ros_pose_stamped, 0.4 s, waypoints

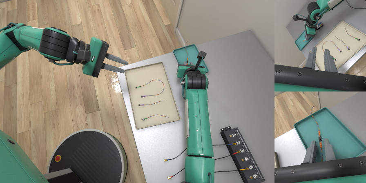R 828 -168 20, 65 41 -64, 53 -85 1, 20. L 552 -27 225, 51 -62 -59, -81 -12 -57, 20. Camera 401 -262 685, 23 27 -93, 65 -76 -6
right_pose: {position: {x: 0.8277, y: -0.1680, z: 0.0200}, orientation: {x: -0.869, y: -0.253, z: -0.409, w: 0.114}}
right_gripper: {position: 0.0196}
left_pose: {position: {x: 0.5524, y: -0.0269, z: 0.2254}, orientation: {x: 0.597, y: -0.664, z: 0.450, w: 0.021}}
left_gripper: {position: 0.0196}

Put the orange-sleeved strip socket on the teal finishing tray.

right_pose: {position: {x: 0.8239, y: -0.1702, z: 0.0433}, orientation: {x: -0.869, y: -0.253, z: -0.409, w: 0.114}}
